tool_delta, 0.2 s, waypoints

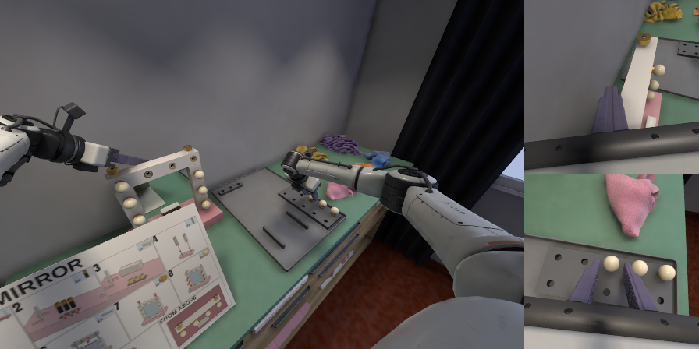R 210 502 612, 43 82 38, 66 0 -75, 42. L -373 280 498, 30 61 73, 92 0 -38, 0. Base. Head -30 33. Camera 567, 0 55 84, 100 0 0

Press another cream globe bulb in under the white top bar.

R499500529501500499500 L495505504499499500500 B500500500 E503500
